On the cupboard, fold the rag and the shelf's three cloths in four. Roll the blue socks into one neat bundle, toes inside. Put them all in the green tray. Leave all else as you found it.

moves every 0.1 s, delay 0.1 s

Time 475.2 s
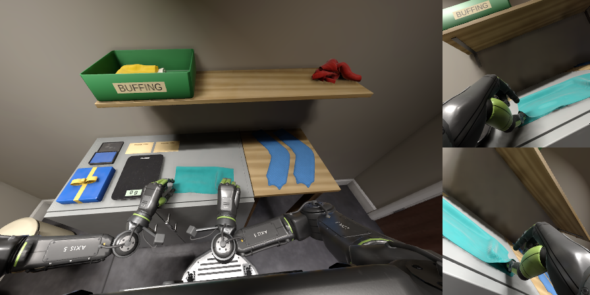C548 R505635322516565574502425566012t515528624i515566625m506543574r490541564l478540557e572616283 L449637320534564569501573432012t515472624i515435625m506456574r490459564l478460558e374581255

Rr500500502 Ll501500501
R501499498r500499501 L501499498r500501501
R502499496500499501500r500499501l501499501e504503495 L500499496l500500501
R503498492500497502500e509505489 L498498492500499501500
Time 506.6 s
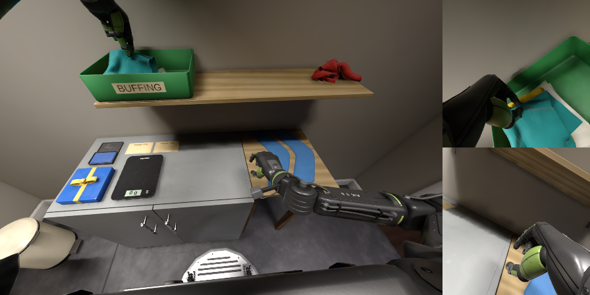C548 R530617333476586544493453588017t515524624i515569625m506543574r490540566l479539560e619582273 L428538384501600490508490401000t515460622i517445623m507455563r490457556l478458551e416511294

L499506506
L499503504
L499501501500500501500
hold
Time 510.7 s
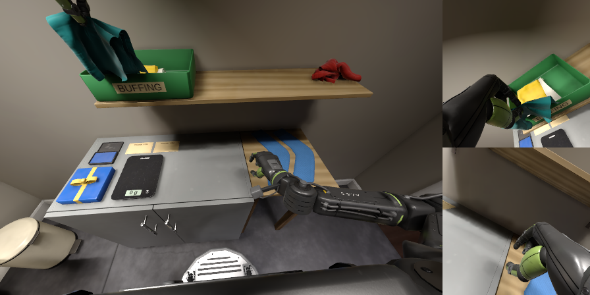C548 R530617333476586544493453588017t515524624i515569625m506543574r490540566l479539560e619582273 L435511341499598520508520402000t515460622i517445623m507455563r490457556l478458551e390499257

L508506487
L509510489
L510518491
L511526492499501500500
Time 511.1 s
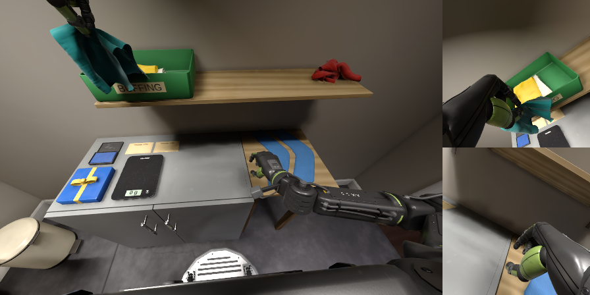C548 R530617333476586544493453588017t515524624i515569625m506543574r490540566l479539560e619582273 L439515336499598520508520402000t515460622i517445623m507455563r490457556l478458551e388501255

L512533493
L512536494499500499500
L513539495498500499500e498505503
L513539495e500503504
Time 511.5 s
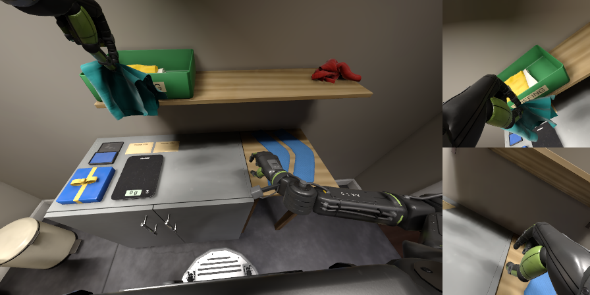C548 R530617333476586544493453588017t515524624i515569625m506543574r490540566l479539560e619582273 L443528334499598519508519402000t515460622i517445623m507455563r490457556l478458551e385504256

L513537495499500500500
L512536496499500500500
L512536497499501500500
L513536498499502500500
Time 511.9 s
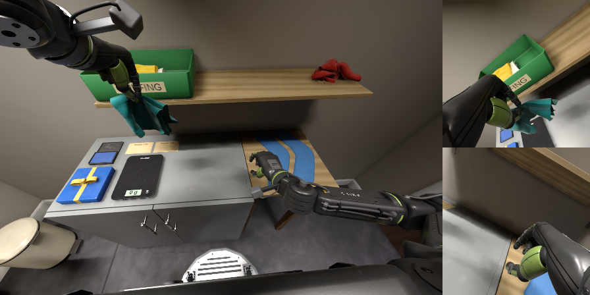C548 R530617333476586544493453588017t515524624i515569625m506543574r490540566l479539560e619582273 L449545332499599517508517402000t515460622i517445623m507455563r490457556l478458551e386506259

L514537498499504500500e504504513
L514539497499506500500e504505514
L514539497499506500500e504508517
L514538498499506500500e504510519
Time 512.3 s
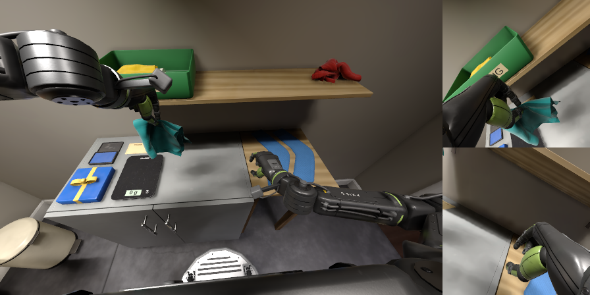C548 R530617333476586544493453588017t515524624i515569625m506543574r490540566l479539560e619582273 L456565331500599515501515401000t515460622i517445623m507455563r490457556l478458551e387508266

L512534498499506500500e504511517
L510528498499506499500e503510514
L507520498500505499500
L504512499500503500500
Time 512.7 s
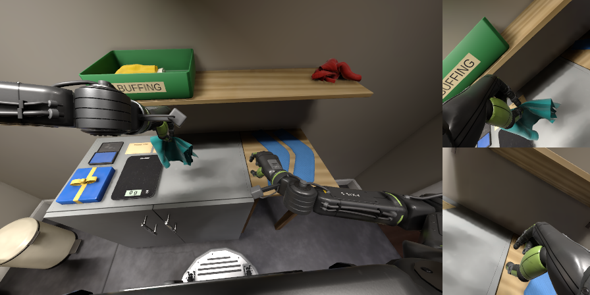C548 R530617333476586544493453588017t515524624i515569625m506543574r490540566l479539560e619582273 L461579330502599513493513401000t515460622i517445623m507455563r490457556l478458551e389512273

L502506499
hold
hold
hold
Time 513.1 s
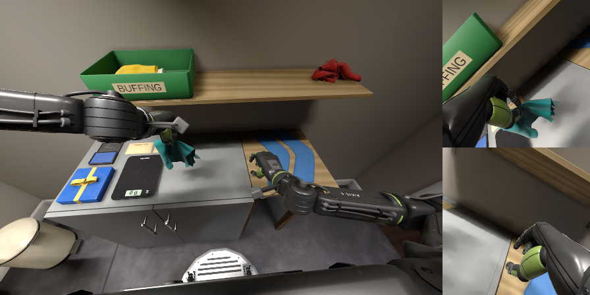C548 R530617333476586544493453588017t515524624i515569625m506543574r490540566l479539560e619582273 L462582330502599513491513401000t515460622i517445623m507455563r490457556l478458551e389514275

hold
hold
hold
L500499500
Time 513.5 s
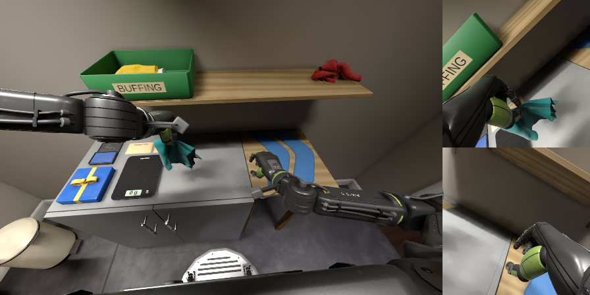C548 R530617333476586544493453588017t515524624i515569625m506543574r490540566l479539560e619582273 L462582330502599513491513401000t515460622i517445623m507455563r490457556l478458551e389514275

hold
hold
hold
hold
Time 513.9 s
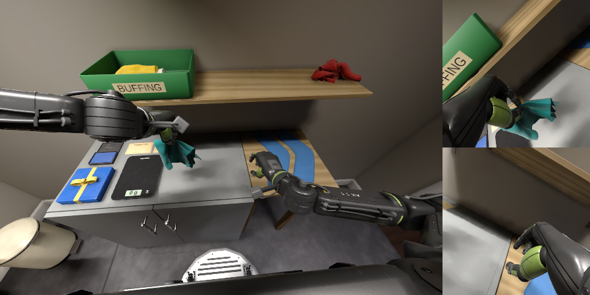C548 R530617333476586544493453588017t515524624i515569625m506543574r490540566l479539560e619582273 L462582330502599513491513401000t515460622i517445623m507455563r490457556l478458551e389514275

L500500498500501500500
L501501498500503500500
L503504498500506500500
L505507497499509501500
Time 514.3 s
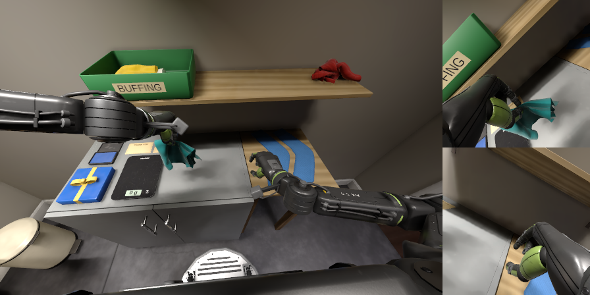C548 R530617333476586544493453588017t515524624i515569625m506543574r490540566l479539560e619582273 L463582330502599513488513402000t515460622i517445623m507455563r490457556l478458551e389515275

L506509497499511501500
L507510497499513501500
L508511496498514501500
L509512496498515501500
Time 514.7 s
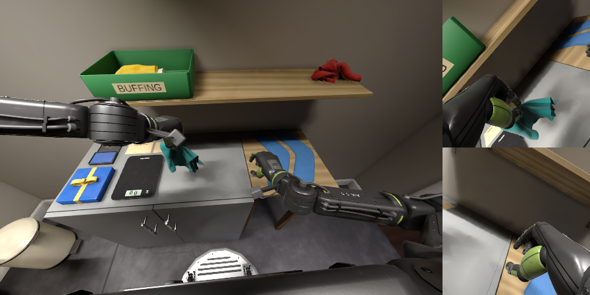C548 R530617333476586544493453588017t515524624i515569625m506543574r490540566l479539560e619582273 L465586329503599511473512405000t515460622i517445623m507455563r490457556l478458551e388517276

L509513496498517500500e500504502
L510514496498518500500e501503503
L511513497498518501500e503504506
L511512497498518501500e504505508
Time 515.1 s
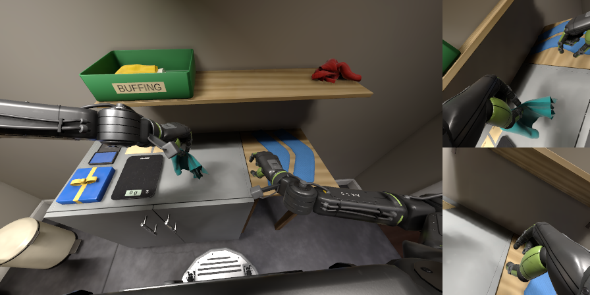C548 R530617333476586544493453588017t515524624i515569625m506543574r490540566l479539560e619582273 L470593328504600507446508416000t515460622i517445623m507455563r490457556l478458551e388519278

L511512497499517501500e503508509
L511511497499517501500e503511510
L510510498499516501500e505508510
L510508499499514501500e508503510
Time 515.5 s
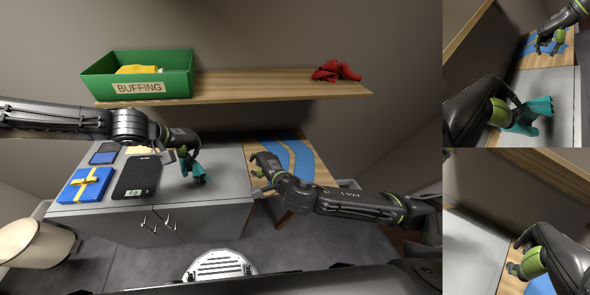C548 R530617333476586544493453588017t515524624i515569625m506543574r490540566l479539560e619582273 L475599327504600504426505433000t516460622i517445623m507455563r490457556l478458551e390523282

L510506500499514501500
L511505501499514501500
L512504501499514501500
L512504501500514501500
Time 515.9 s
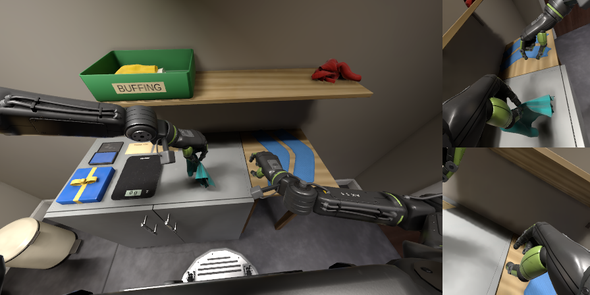C548 R530617333476586544493453588017t515524624i515569625m506543574r490540566l479539560e619582273 L480602327503600501413503450000t516460622i517445623m507455563r490457556l478458551e394524286

L513504502500515501500
L513503502500515501500
L512503502500514500500
L511503502500513500500
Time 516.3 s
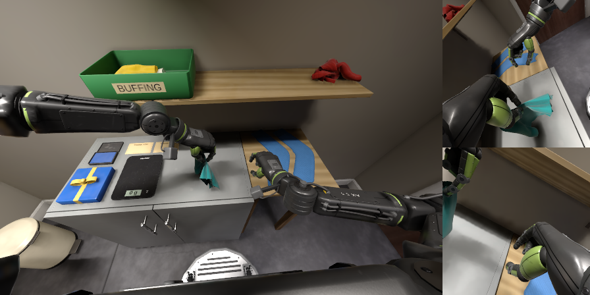C548 R530617333476586544493453588017t515524624i515569625m506543574r490540566l479539560e619582273 L485603328501600501405502468000t516460622i517445623m507455563r490457556l478458551e397530292

L510503502500511501500
L508504502500509501500
L506504501500506500500
L503504501500504500500e507503505
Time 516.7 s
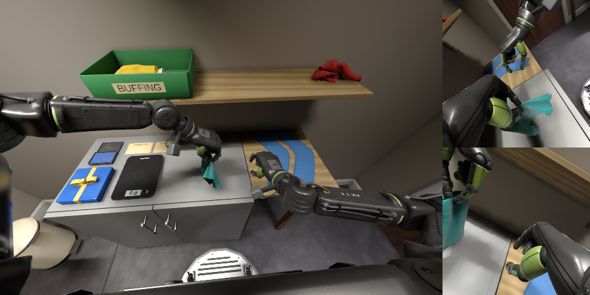C548 R530617333476586544493453588017t515524624i515569625m506543574r490540566l479539560e619582273 L490606330501600500401501486000t516460622i517445623m507455563r490457556l478458551e401536296

L497504501e501502501
L492505500500501499500
L486505499500500498500
L481505499501500497500
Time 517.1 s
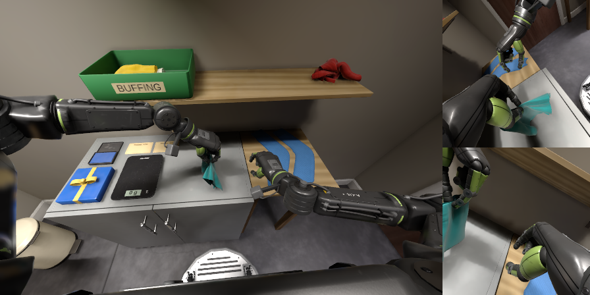C548 R530617333476586544493453588017t515524624i515569625m506543574r490540566l479539560e618582273 L489608330502600500401502489000t516460622i517445623m507455563r490457556l478458551e401538297

L477506498501500497500
L476507498500500497500
L476508498500500496500
L476509499500500496500e482513485
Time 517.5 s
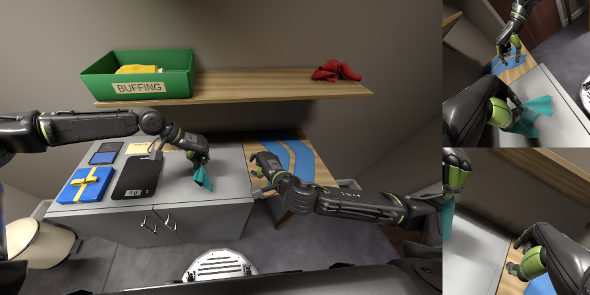C548 R530617333476586544493453588017t515524624i515569625m506543574r490540566l479539560e619582273 L479611330506600501401506489000t516460622i517445623m507455563r490457556l478458551e393543291

L477510499500500496500e485513486
Re500502500 L478512499501500495500e484517485
L478515499501500494500e484520483
L478516500501500493500e486520483
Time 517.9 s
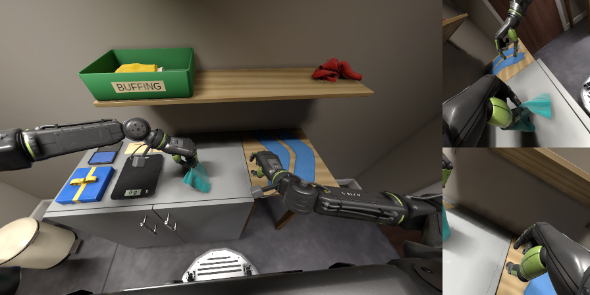C548 R530616333476586544493453588017t515524624i515569625m506543574r490540566l479539560e619582273 L469616330514599502402514488000t516460622i517445623m507455563r490457556l478458551e385549284

L479518499500500492500
L481517499501500492500
L483518498501500492500
L484517498501500491500
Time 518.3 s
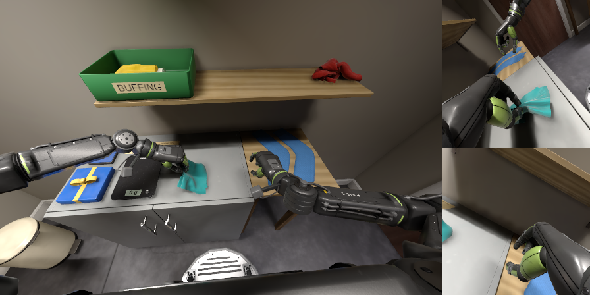C548 R530617333476586544493453588017t515524624i515569625m506543574r490540566l479539560e619582273 L461624330525597503404525488000t516460622i517445623m507455563r490457556l478458551e379559277

L485517498501500490500
L486518498501500490500
L487517498501501491500
L489514498502500492500
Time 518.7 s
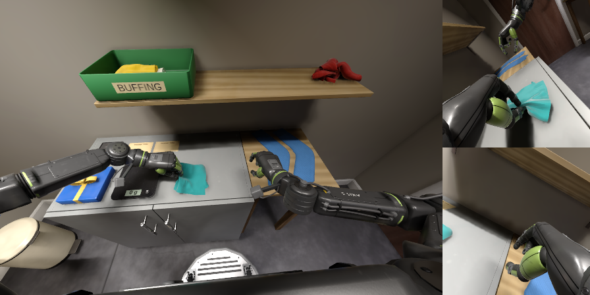C548 R530617333476586544493453588017t515524624i515569625m506543574r490540566l479539560e619582273 L455632330539592504409539489000t516460622i517445623m507455563r490457556l478458551e377569271

L493510498501500493500e501518490
L495507499500500496500e502515493
L498504499500500498500e502507498
hold
